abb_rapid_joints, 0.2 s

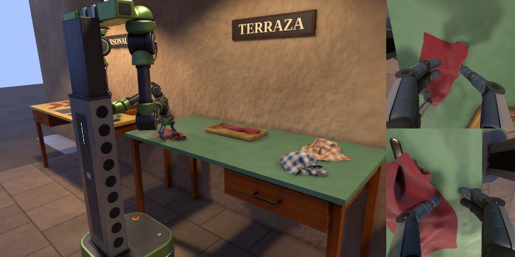R joints -43 -11 111 -26 -76 -131, 357 -14 819, -9 1 -100, -99 10 9, 35, tips 0 -27 145, 12 25 146, -12 25 146. L joints -16 -8 121 -15 -76 -159, 457 142 902, 0 1 -100, 99 11 0, 37, tips 0 28 146, 12 -27 147, -12 -26 146. Torso joints 660. Base. Camera -742 -1417 1355, 67 70 -26, 72 -70 -4
T_ROB_R: MoveAbsJ [-42.8,-11.1,111.0,-25.8,-76.3,-130.6], vmax, fine, tool0;
T_ROB_R: g_MoveTo 35.1;
T_ROB_R: Set_thumb [0.0,-26.8,145.1];
T_ROB_R: Set_index [11.5,25.2,146.3];
T_ROB_R: Set_middle [-11.5,25.5,146.4];
T_ROB_L: MoveAbsJ [-16.1,-7.5,120.8,-14.8,-75.8,-159.2], vmax, fine, tool0;
T_ROB_L: g_MoveTo 37.0;
T_ROB_L: Set_thumb [0.0,27.5,145.6];
T_ROB_L: Set_index [11.5,-26.6,146.6];
T_ROB_L: Set_middle [-11.5,-26.5,146.5];
Set_torso [660.0];
Set_base [0.0,0.0,0.0];

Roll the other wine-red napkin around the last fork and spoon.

T_ROB_R: MoveAbsJ [-44.1,-12.1,111.6,-26.0,-76.9,-129.4], vmax, fine, tool0;
T_ROB_R: g_MoveTo 35.3;
T_ROB_R: Set_thumb [0.0,-26.3,145.5];
T_ROB_R: Set_index [11.5,25.3,146.1];
T_ROB_R: Set_middle [-11.5,25.0,146.2];
T_ROB_L: MoveAbsJ [-16.1,-7.6,120.9,-14.8,-75.9,-159.2], vmax, fine, tool0;
T_ROB_L: g_MoveTo 37.4;
T_ROB_L: Set_thumb [0.0,28.2,145.6];
T_ROB_L: Set_index [11.5,-26.9,146.6];
T_ROB_L: Set_middle [-11.5,-26.6,146.4];
Set_base [0.0,0.1,0.0];
